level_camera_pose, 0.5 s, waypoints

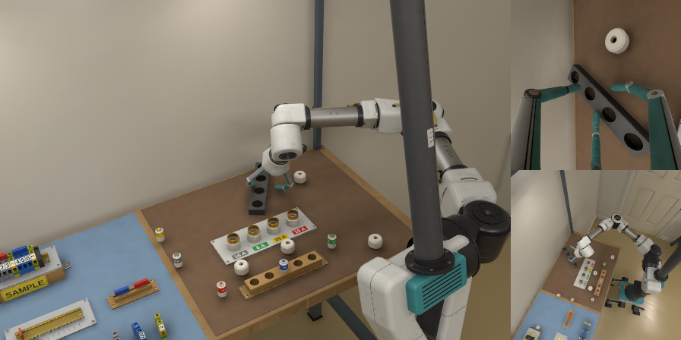R -20 1052 1399, -21 80 56, -9 55 -83, 69, tips 0 -41 199, 36 21 199, -35 21 200. Base. Camera 1090, -3 59 81, 100 5 0
R495763600479580556491555417069t500500500i500500500m500500500 B500500500

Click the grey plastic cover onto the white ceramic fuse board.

R503755601480581556492555417072m499506501
